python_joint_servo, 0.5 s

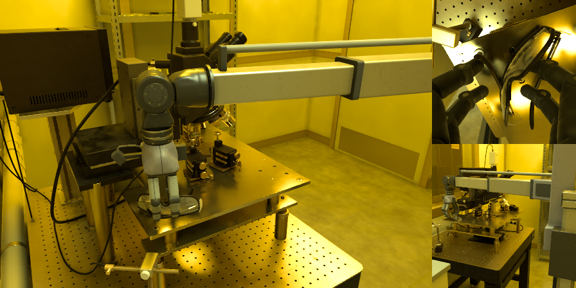R joints -74 263 273 0 -90 90, 328 977 1021, 0 0 -100, 96 -28 0, 43, tips 18 -30 146, 18 29 146, -18 28 146, -18 -28 146. Torso joints 937. Camera -242 1179 1406, 80 -46 -38, -51 -86 -1
arm.servo_j([-1.293, 0.263, 0.273, 0.000, -1.573, 1.578])
arm.gripper.move(0.043)
arm.move_thumb(0.018, -0.030, 0.146)
arm.move_index(0.018, 0.029, 0.146)
arm.move_middle(-0.018, 0.028, 0.146)
arm.move_ring(-0.018, -0.028, 0.146)
torso.move(0.937)

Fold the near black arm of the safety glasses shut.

arm.servo_j([-1.288, 0.264, 0.275, 0.001, -1.574, 1.683])
arm.gripper.move(0.030)
arm.move_thumb(0.018, -0.023, 0.146)
arm.move_index(0.018, 0.021, 0.146)
arm.move_middle(-0.018, 0.021, 0.146)
arm.move_ring(-0.018, -0.020, 0.145)
